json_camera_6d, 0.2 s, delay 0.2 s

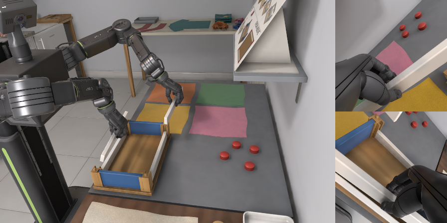R -199 87 1027, -28 78 56, 94 35 -1, 9, tips 13 26 104, 20 47 106, 5 48 106, -8 36 47, -18 35 43. L 32 -38 1182, 8 85 52, -97 -5 22, 9, tips 13 -26 105, 21 -47 106, 6 -49 105, -8 -36 47, -18 -35 43. Base. Camera 713, -7 -85 -52
{"right": {"position": [-0.199, 0.087, 1.027], "rotation": [0.199, -0.526, 0.827, 0.938, 0.347, -0.005], "gripper": 0.009, "thumb": [0.013, 0.026, 0.104], "index": [0.020, 0.047, 0.106], "middle": [0.005, 0.048, 0.106], "ring": [-0.008, 0.036, 0.047], "little": [-0.018, 0.035, 0.043]}, "left": {"position": [0.032, -0.038, 1.182], "rotation": [-0.212, 0.521, -0.827, -0.974, -0.046, 0.221], "gripper": 0.009, "thumb": [0.013, -0.026, 0.105], "index": [0.021, -0.047, 0.106], "middle": [0.006, -0.049, 0.105], "ring": [-0.008, -0.036, 0.047], "little": [-0.018, -0.035, 0.043]}, "base": [0.000, 0.000, 0.000]}

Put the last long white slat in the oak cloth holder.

{"right": {"position": [-0.198, 0.087, 1.027], "rotation": [0.199, -0.525, 0.827, 0.938, 0.348, -0.005], "gripper": 0.000, "thumb": [0.016, 0.044, 0.098], "index": [0.018, 0.037, 0.102], "middle": [0.004, 0.040, 0.102], "ring": [-0.008, 0.035, 0.048], "little": [-0.018, 0.035, 0.042]}, "left": {"position": [0.033, -0.037, 1.182], "rotation": [-0.213, 0.520, -0.827, -0.974, -0.047, 0.221], "gripper": 0.000, "thumb": [0.017, -0.046, 0.098], "index": [0.017, -0.033, 0.100], "middle": [0.005, -0.043, 0.102], "ring": [-0.008, -0.035, 0.047], "little": [-0.018, -0.034, 0.043]}, "base": [-0.018, -0.009, 0.000]}
